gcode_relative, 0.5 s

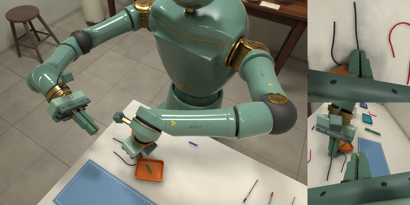R 690 33 133, -1 94 -34, 84 20 51, 5. L 611 123 14, -2 -26 -97, -100 8 0, 2. Camera 829 374 639, -49 -42 -77, -65 76 0

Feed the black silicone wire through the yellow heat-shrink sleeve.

T1 G91 G1 X0.0 Y0.0 Z0.0 A0.0 B0.0 C0.0 S0.4
T2 G91 G1 X0.6 Y-2.8 Z5.4 A0.0 B0.0 C0.0 S3.5
